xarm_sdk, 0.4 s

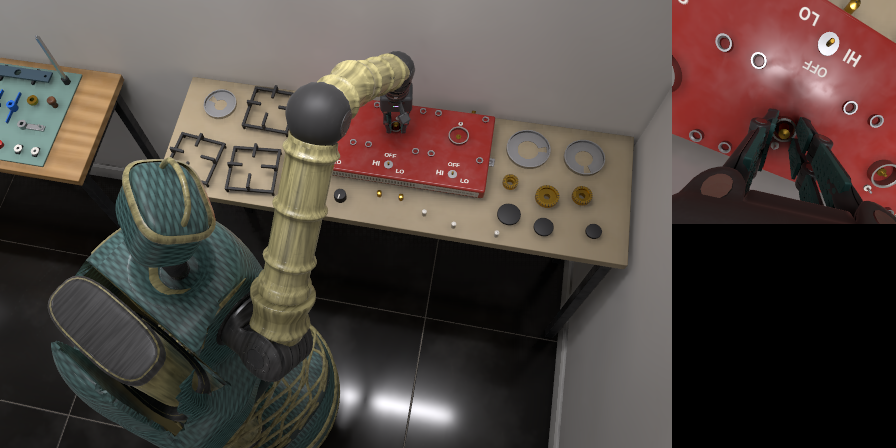R 740 -36 903, 0 0 -100, -59 80 0, 26. Base. Camera -60 -636 2482, 27 31 -91, 63 -77 -8
arm.set_servo_cartesian([739.9, -35.7, 902.5, -179.8, 0.1, -143.5])
arm.set_gripper_position(196)
base.move(0.0, 0.0, 0.0)

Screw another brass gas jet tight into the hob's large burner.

arm.set_servo_cartesian([739.4, -36.7, 908.7, -179.9, 0.1, -142.5])
